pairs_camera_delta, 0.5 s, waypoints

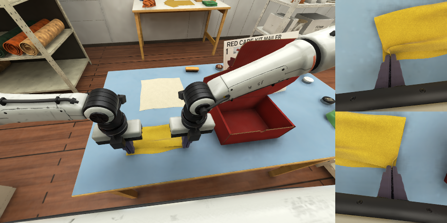R 71 130 486, 0 62 78, 99 -11 9, 2. L -142 148 472, 0 62 78, 99 -11 8, 2. Base. Head -6 52. Camera 488, 0 -62 -78

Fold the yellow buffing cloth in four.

R: position x=+1 y=+6 z=-1 rotation rx=-0.1 ry=+0.0 rz=+0.0 grip=-2 | L: position x=+1 y=+7 z=+0 rotation rx=-0.1 ry=+0.1 rz=+0.1 grip=-2 | base forward=+0 left=+0 turn_left=+0.0
